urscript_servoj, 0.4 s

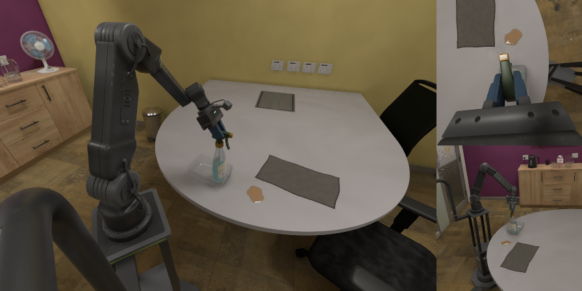R joints -42 20 117 -41 54 121, 381 167 245, 33 -41 -85, -77 -63 0, 19. Camera 61 -422 654, 38 73 -57, 88 -47 0
servoj([-0.7413, 0.3476, 2.0353, -0.7194, 0.9362, 2.1170])
rq_move(202)

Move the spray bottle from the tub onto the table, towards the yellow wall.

servoj([-0.7424, 0.3292, 2.0237, -0.7048, 0.9592, 2.0933])
rq_move(255)
